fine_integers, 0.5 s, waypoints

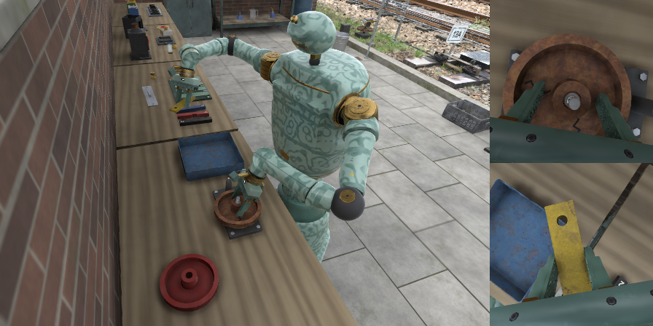R 434 -403 197, 33 22 -92, 54 -84 -1, 36. L 461 127 54, 39 -12 -91, -29 -96 0, 72. Base. Camera 855 754 842, -43 -65 -63, -85 53 4
43440,-40340,19719,-28467,-8244,-5879,3561,46120,12748,5437,29787,-4350,6362,7200,0,0,0

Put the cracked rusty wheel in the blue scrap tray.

43413,-40331,19833,-28467,-8244,-5887,2554,46103,12767,6048,29785,-4344,6365,3335,10,-10,2
